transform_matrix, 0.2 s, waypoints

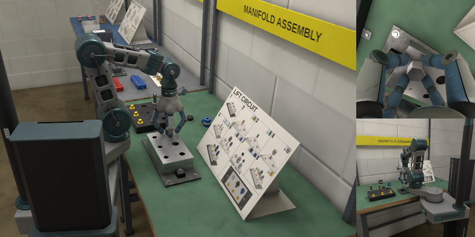R 249 -306 988, -1 0 -100, -100 -5 1, 42, tips 0 -31 158, 30 0 158, 0 31 158, -30 0 157. Base. Camera -922 -248 1701, 87 -7 -49, -7 -100 1
matrix: 0.051 -0.999 -0.006 0.249 -0.999 -0.051 -0.002 -0.306 0.002 0.006 -1.000 0.988; gripper: 0.042; thumb: 0.000 -0.031 0.158; index: 0.030 0.000 0.158; middle: 0.000 0.031 0.158; ring: -0.030 0.000 0.157
base: 0.000 0.000 0.000

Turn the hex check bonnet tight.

matrix: 0.549 -0.836 -0.002 0.249 -0.836 -0.549 0.003 -0.306 -0.004 0.000 -1.000 0.988; gripper: 0.043; ring: -0.031 0.000 0.157
